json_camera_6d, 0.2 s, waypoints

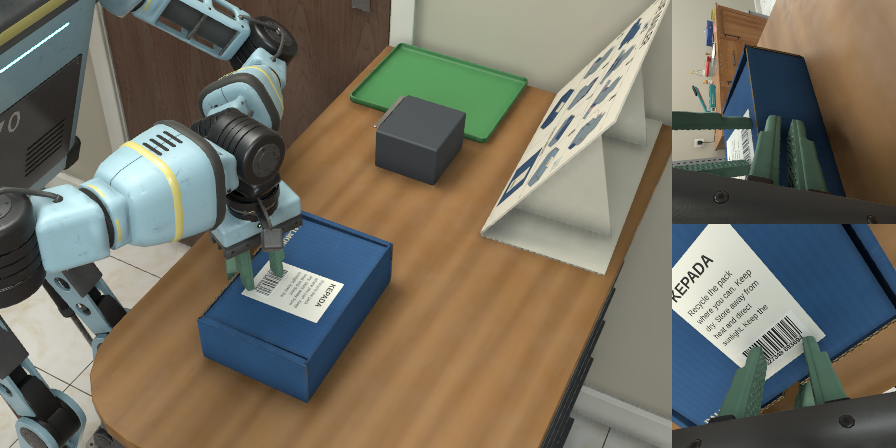R -99 65 1161, 3 74 67, -83 39 -39, 33. L -141 62 1202, 13 92 -38, -6 39 92, 8. Base. Camera 923, 0 -73 -68
{"right": {"position": [-0.099, 0.065, 1.161], "rotation": [0.552, 0.545, -0.631, -0.833, 0.392, -0.391], "gripper": 0.033}, "left": {"position": [-0.141, 0.062, 1.202], "rotation": [-0.989, 0.101, -0.106, -0.059, 0.387, 0.920], "gripper": 0.008}, "base": [0.000, 0.000, 0.000]}

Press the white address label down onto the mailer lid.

{"right": {"position": [-0.106, 0.051, 1.142], "rotation": [0.547, 0.558, -0.624, -0.837, 0.389, -0.386], "gripper": 0.073}, "left": {"position": [-0.143, 0.035, 1.207], "rotation": [-0.989, 0.104, -0.109, -0.061, 0.387, 0.920], "gripper": 0.046}, "base": [0.000, 0.000, 0.000]}
